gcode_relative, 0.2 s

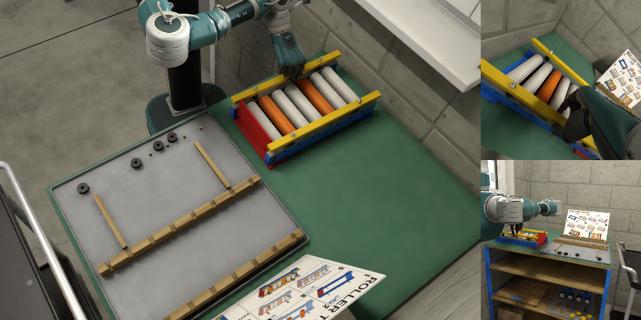R 425 162 94, 1 -1 -100, 99 16 1, 13, tips 16 27 124, 16 65 126, 7 45 63, -11 42 56, -22 42 51. Base. Camera 1122 -354 1013, -45 25 -86, 40 91 5

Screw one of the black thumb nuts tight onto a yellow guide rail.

G91 G1 X-0.1 Y-0.1 Z-0.3 A0.0 B0.0 C0.0 S16.1
M100 (thumb) -1.4 3.0 0.0
M100 (middle) 0.0 -2.0 5.3
M100 (ring) 0.0 -1.2 5.2
M100 (little) -0.1 -0.2 3.1
